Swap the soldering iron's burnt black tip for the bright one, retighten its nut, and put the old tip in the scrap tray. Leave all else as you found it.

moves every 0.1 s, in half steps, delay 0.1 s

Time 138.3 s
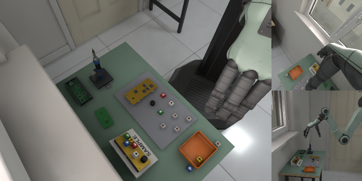C562 R550585292500600500450500413116t519487648i527625649m505626650r484626645e589599361

hold
Rm500498500
Ri497500500m500477498r500488501
Ri495500500m501448482r500451492
Ri493500499m502435455r502430465
Rm502453449r503439438
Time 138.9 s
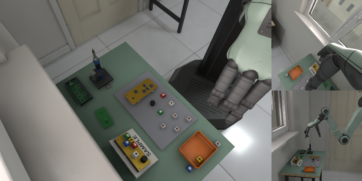C562 R550585292500600500450500413093t519487648i522623649m506573631r483577636e589599361

Rm502479464r504471444
hold
Rm500498492
Ri500501500m500500494
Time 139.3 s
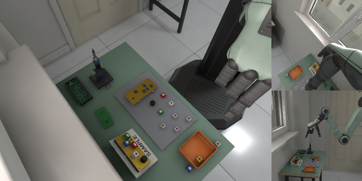C562 R550585292500600500450500413081t520487647i520621650m508552595r487548581e589599361

R493504507500502500500t500503501i500497500
R479508516499506499500t500507501i500494500
R461514532497510497500t500510501i500491500
R443522548497516497500t500511500i500490500
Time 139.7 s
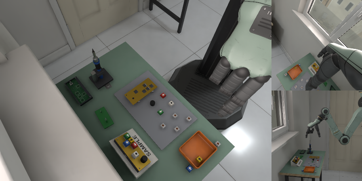C562 R545587296501600499447499415071t520494649i520614650m508553590r487548580e588600364

R430528557497522497500t500510500i500490500
R427530559496526496500t500510500i500489500
R425530561495528497500t500511500i500489500
R425530561495528497500t500512500i500489500
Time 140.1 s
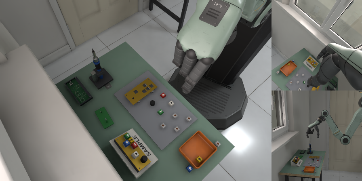C562 R529593308504600495432499427051t520507649i520601650m508553590r487548580e586602373

R425532561495528497500t500511500i500489500
R424530562496530498500t500510500i500489500
R425530563496532498500t500510500i500495500
R427530562493532498500t500510500i500495500
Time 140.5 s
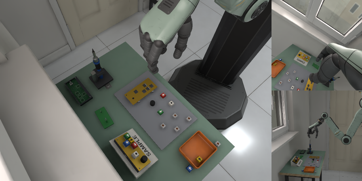C562 R515599320505599490419499442034t520518649i520589650m508553590r487548580e585604379

R427530559492532499500t500504499i500493499m500500499r500500499
R425530561493532501500t501516496i502478495m500500497r500500497
R427532562494532500500t500499500i499500500m500500501r500501500
R427532562494532500500t500502500i499500500m500500501
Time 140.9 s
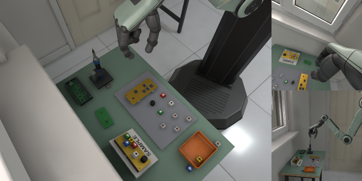C562 R496607335504598482406498466012t520532647i521574648m508552588r487548578e583605387

R425530561493532501500t499494502i498512502r500500501
R427530559493530501500i499505501
R427530559494528502500
R427530559494528502500
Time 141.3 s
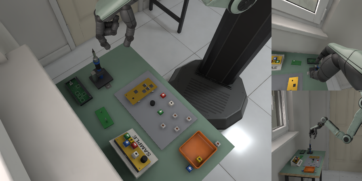C562 R482613347501597477401497485024t519526649i520585650m508552590r487548579e581604390

R428530558494526502500
R431528555496524504500
R442522546498518504500
R458516534500512503500
